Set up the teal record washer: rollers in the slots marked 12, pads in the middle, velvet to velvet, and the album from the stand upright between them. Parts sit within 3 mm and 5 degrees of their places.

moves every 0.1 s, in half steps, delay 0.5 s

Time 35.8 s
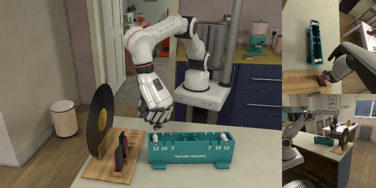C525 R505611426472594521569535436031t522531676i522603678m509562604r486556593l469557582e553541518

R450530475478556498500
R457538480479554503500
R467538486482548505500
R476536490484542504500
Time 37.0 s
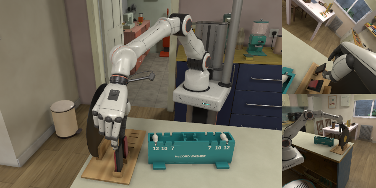C525 R478621412495600502477501403031t522531676i522603678m509562605r486557594l470556584e547539524

hold
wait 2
R499504503
R499512503
R499520503
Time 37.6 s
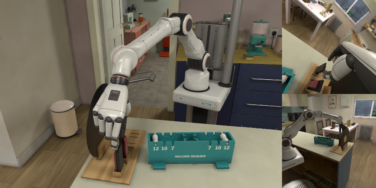C525 R478622411494600502477500403031t522531676i522603678m509562605r486557594l470556584e548538524

R499524503501502502500
R501520502
R503514501500500500500t500502500i500497500
R501506502t500504500i500495500
R499504503t500504500i500495500
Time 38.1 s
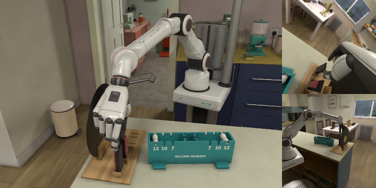C525 R478623411494600502477500403031t522531676i522603678m509562605r486557594l470556584e547538524

Rt500504500i500495500
Rt500503500i500495500
Rt499503500i499495500
Rt499504500i499494500
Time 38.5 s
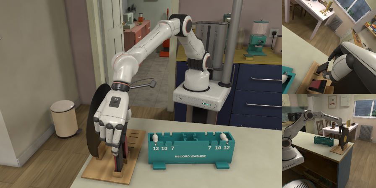C525 R478628411494600502477501403030t522531676i522603678m509562605r486557594l470556584e547539523

Rt500505499i500494498r500500499
Rt502515496i503484495m500500496r500500496l500500497
Rt503525493i504476492l501500496
Rt503527492i504475492m500500495r500500496l501501496
